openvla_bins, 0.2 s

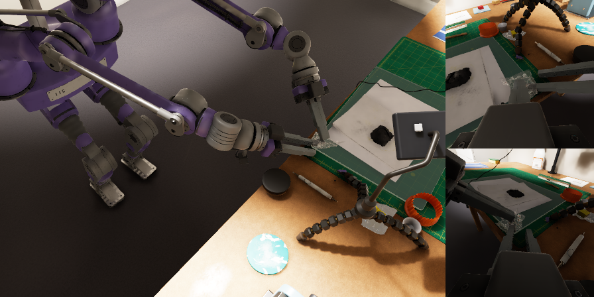R 220 -3 920, 92 15 37, 10 81 -58, 22. L 262 -35 930, 30 95 1, -93 30 -21, 0. Camera 762, 0 -59 -81

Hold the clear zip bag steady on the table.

128 125 130 128 128 128 71 128 128 128 128 128 128 7
